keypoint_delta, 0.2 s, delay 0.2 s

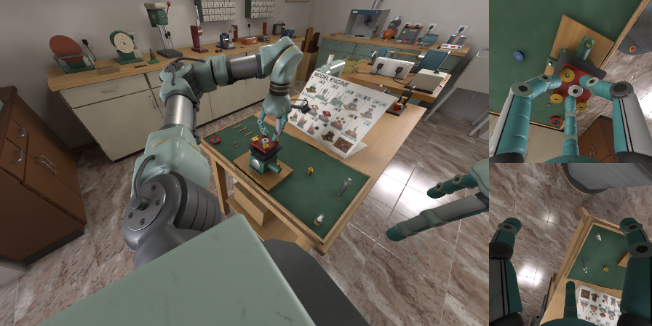R 308 246 100, 0 100 0, -52 0 85, 142, tips 0 -82 147, 71 41 147, -71 41 147. L 104 346 500, 0 100 0, 10 0 -99, 31, tips 0 24 147, 20 -12 147, -21 -12 146. Base. Head 59 45. Camera 539, 0 70 71, 100 0 0

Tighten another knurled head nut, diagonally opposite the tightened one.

R500500500 L481494501529500518473500483i500499500m501501500 B500500500
